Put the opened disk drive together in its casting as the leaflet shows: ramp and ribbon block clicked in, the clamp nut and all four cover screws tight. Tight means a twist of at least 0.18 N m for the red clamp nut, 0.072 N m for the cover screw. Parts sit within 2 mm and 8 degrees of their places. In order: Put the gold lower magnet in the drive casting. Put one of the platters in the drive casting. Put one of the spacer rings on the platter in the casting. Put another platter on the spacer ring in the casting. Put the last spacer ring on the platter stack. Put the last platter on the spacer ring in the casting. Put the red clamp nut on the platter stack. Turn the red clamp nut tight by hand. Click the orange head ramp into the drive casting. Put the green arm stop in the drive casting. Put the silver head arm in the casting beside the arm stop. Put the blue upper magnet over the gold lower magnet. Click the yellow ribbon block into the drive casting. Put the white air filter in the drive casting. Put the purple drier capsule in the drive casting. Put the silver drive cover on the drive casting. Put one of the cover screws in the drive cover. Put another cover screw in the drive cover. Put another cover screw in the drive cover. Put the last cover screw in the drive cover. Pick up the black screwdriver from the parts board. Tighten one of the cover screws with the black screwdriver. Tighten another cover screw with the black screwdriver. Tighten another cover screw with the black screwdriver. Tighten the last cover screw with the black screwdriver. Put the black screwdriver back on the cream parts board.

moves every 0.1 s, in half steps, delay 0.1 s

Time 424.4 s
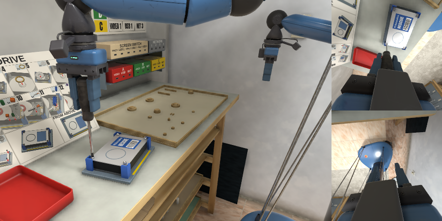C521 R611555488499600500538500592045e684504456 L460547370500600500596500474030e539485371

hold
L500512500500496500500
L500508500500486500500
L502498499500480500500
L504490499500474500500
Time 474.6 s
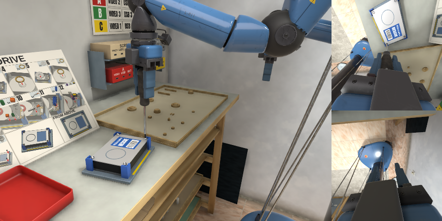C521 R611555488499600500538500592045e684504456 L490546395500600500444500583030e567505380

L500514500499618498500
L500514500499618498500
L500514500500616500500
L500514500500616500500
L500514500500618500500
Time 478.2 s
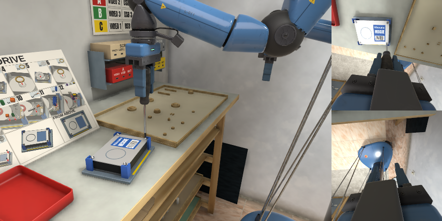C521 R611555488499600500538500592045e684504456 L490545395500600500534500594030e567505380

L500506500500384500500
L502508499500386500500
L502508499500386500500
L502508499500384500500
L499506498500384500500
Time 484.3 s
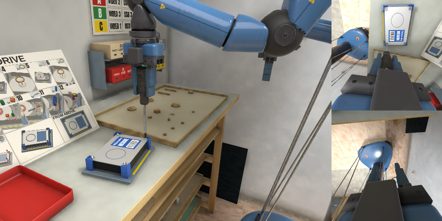C521 R611555488499600500538500592045e684504456 L490545395500600500407500537030e566505380

L501510502500434500500
L500514500500478500500
L500516500
L502516499500508500500
L500516500500548500500
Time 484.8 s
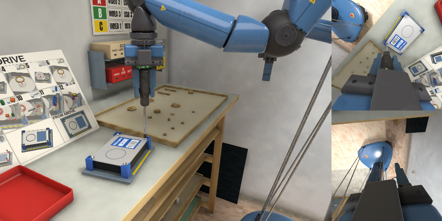C521 R611555488499600500538500592045e684504456 L490546395500600500401500487030e567505380

L500516500500592500500
L500514500500612500500
L500514500500616500500
L500514500499618498500
L500514500499618498500
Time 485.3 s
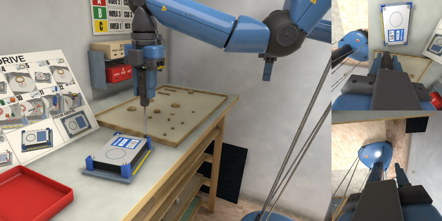C521 R611555488499600500538500592045e685504456 L490546395500600500421500561030e567506380

L500514500500616500500
L499514498500616500500
L499514498500618500500
L500514500500616500500
L500514500500616500500
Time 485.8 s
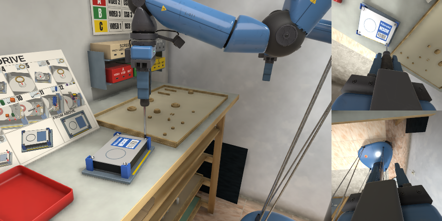C521 R611555488499600500539500592045e684504456 L490546395500600500518500598030e567506380

L500514500500618500500
L500514500500616500500
L500514500498616501500
L500514500498618501500
L500514500500618500500
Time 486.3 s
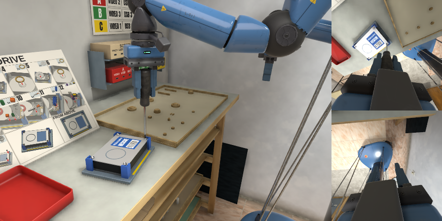C521 R611555488499600500538500592045e684504456 L490546395500600500596500529030e567506380

L499514498500616500500
L499514498500616500500
L500514500500618500500
L500514500500618500500
L500514500500616500500
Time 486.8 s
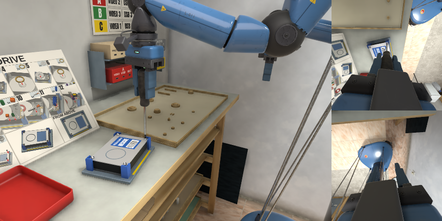C521 R611555488499600500538500592045e684504456 L490546395500600500570500428030e567505380

L500514500500608500500
L500514500500568500500
L499514498500526500500
hold
hold
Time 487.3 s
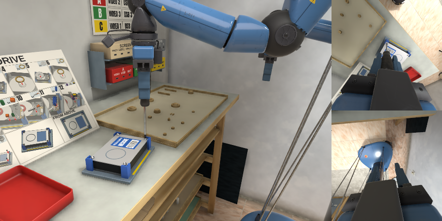C521 R611555488499600500538500592045e684504456 L490547395500600500504500400030e567505380

L500508500
L500502500500494500500
L500500500500452500500
L500500500500408500500
L500504500500388500500
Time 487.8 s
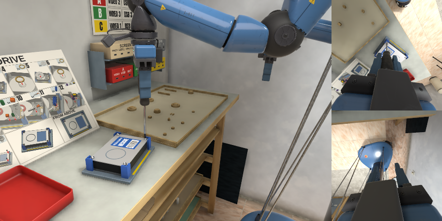C521 R611555488499600500538500592045e684504456 L490546395500600500528500404030e567506380

L500506500500386500500
L500506500500386500500
L500506500500386500500
L500508500500384500500
L500508500500384500500
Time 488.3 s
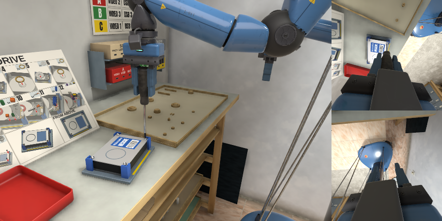C521 R611555488499600500538500592045e684504456 L490545395500600500598500480030e567505380

L500506500500386500500
L500506500500386500500
L500506500500384500500
L500508500500384500500
L502508499500386500500
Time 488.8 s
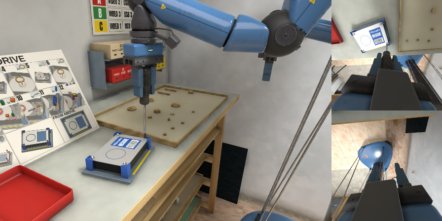C521 R611555488499600500538500592045e684504456 L490545395500600500562500578030e567505380

L502508499500386500500
L500506500500384500500
L500506500500384500500
L500506500500386500500
L500508500500386500500
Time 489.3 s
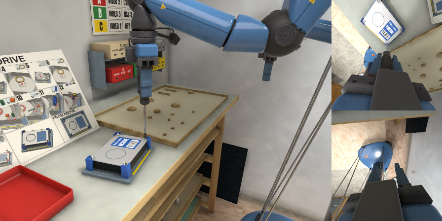C521 R611555488499600500538500592045e684504456 L490545395500600500459500591030e566505380

L500508500500384500500
L502508499500384500500
L502506499500386500500
L502508499500394500500
L500510500501434502500
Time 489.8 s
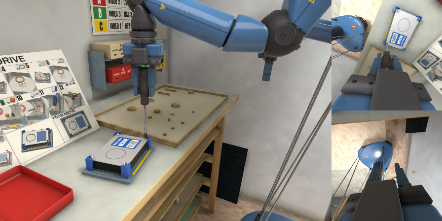C521 R611555488499600500538500592045e684504456 L490545395501600500400501507030e566505380

L500514500501476502500
L500516500500496500500
L500516500500508500500
L500516500500548500500
L500516500500590500500
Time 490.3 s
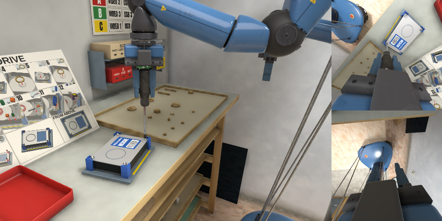C521 R611554488499600500538500592045e684504456 L490546395500600500400500493030e567505380

L500514500500608500500
L500514500499612498500
L500514500499612498500
L500514500500612500500
L500514500500614500500
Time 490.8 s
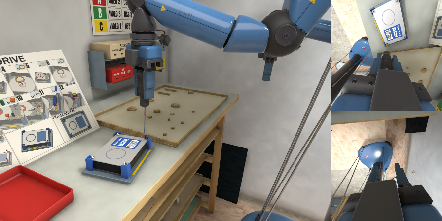C521 R611555488499600500539500592045e684504456 L490547395500600500441500581030e567505380

L500514500500614500500
L500514500500614500500
L500514500500612500500
L500514500500612500500
L500514500500614500500
